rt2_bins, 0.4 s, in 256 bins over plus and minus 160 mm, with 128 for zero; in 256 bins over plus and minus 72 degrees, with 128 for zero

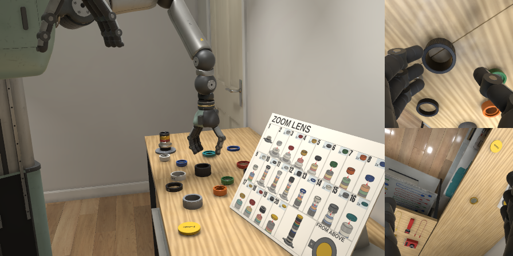R 515 45 1348, 0 0 -100, 0 100 0, 126, tips 0 -75 145, 23 74 147, 0 74 147, -23 74 147. L 248 598 943, 0 -1 -100, 93 36 0, 60, tips 0 40 145, 23 -38 147, 0 -38 146, -23 -38 147. Base. Camera 1275 -298 1363, -75 61 -24, 64 77 -5

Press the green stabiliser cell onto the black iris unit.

0 128 128 128 128 128 128 0 128 128 128 128 128 128 128 128 128 128 128 128 206 115 111 128 128 128 132 128 128 128 128 128 128 128 128 128 128 128 128 128 128 128
